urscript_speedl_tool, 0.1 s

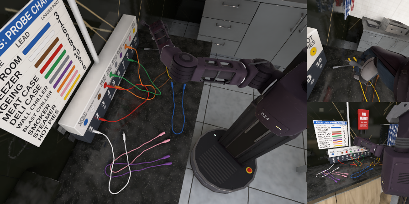R -10 710 817, -35 91 25, 59 1 81, 2, tips 16 28 90, 16 48 91, 6 38 53, -9 36 47, -18 35 43. Base. Camera 903, -3 87 50, 100 3 0

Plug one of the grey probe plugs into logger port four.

speedl(in_tool([-0.109, -0.085, -0.002, 0.09, -0.05, 0.05]), a=5)
rq_move(255)
set_thumb([0.000, 0.000, 0.000])
set_index([0.000, 0.000, 0.000])
set_middle([0.000, 0.000, 0.000])
set_ring([0.000, 0.000, 0.000])
set_little([0.000, 0.000, 0.000])
set_base([0.000, 0.000, 0.00])
